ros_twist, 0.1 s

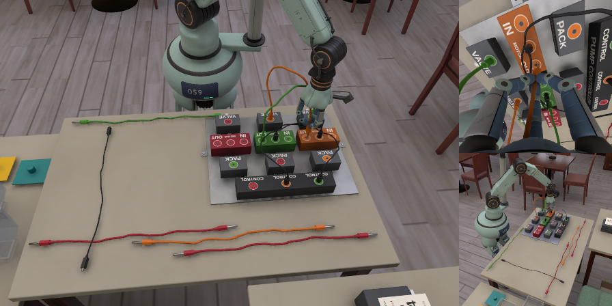R 342 383 120, 0 0 -100, 75 -66 0, 5, tips 0 -10 147, 9 5 147, -10 6 147. Base. Camera 1131 138 884, -65 -1 -76, -3 100 1

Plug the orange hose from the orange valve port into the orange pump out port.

twist: {linear: {x: 0.000, y: 0.000, z: 0.000}, angular: {x: 0.00, y: 0.00, z: 0.00}}
gripper: {position: 0.000}
thumb: {thumb_x: 0.000, thumb_y: 0.068, thumb_z: -0.034}
index: {index_x: -0.082, index_y: -0.051, index_z: -0.044}
middle: {middle_x: 0.083, middle_y: -0.059, middle_z: -0.044}
cmd_vel: {linear: {x: 0.000, y: 0.000}, angular: {z: 0.00}}
